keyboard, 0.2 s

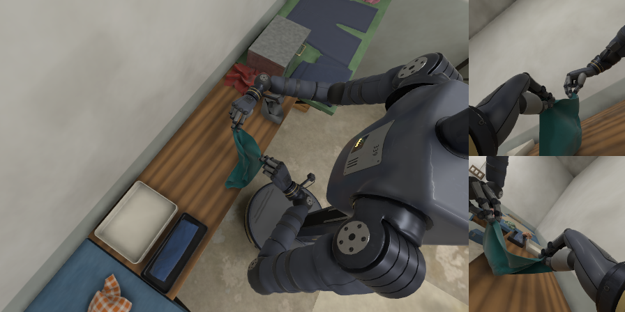R 55 732 419, -41 68 -61, -37 -74 -56, 0, tips 13 42 125, 25 46 124, 6 51 127, -10 43 56, -22 42 51. L 157 735 290, -72 28 63, 21 96 -18, 0, tips 14 -42 125, 25 -48 125, 5 -50 127, -11 -43 56, -22 -42 51. Base. Camera 876, 6 92 38, 100 -7 0

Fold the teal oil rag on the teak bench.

R> a9 r24 s6 L> d1 r25 w3 q3 l1
